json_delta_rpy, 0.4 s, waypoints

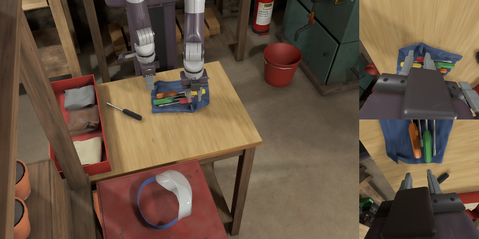R 450 -110 893, -2 0 -100, 100 0 -2, 41. L 558 44 877, -4 1 -100, -10 -99 -1, 29. Base. Camera 1555 -219 1874, -66 14 -74, 23 97 -3

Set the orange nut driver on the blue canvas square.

{"right": {"position": {"x": -0.2, "y": 0.0, "z": 0.1}}, "left": {"position": {"x": -17.4, "y": 26.6, "z": 15.4}, "rotation": {"roll": -0.7, "pitch": -1.8, "yaw": -25.4}, "grip": 0.34}}
